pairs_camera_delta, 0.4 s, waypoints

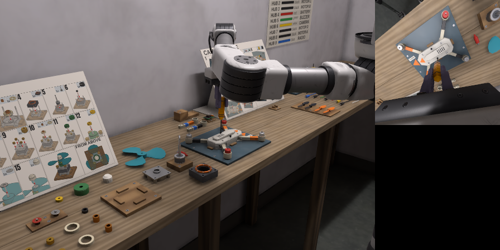R 113 -71 1186, 0 93 36, -89 17 -42, 17. Base. Camera 504, 0 -93 -36

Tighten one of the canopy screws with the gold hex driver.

position x=+0 y=-5 z=-1 rotation rx=-0.4 ry=-0.6 rz=-0.1 grip=-9 | base forward=+0 left=+0 turn_left=+0.0
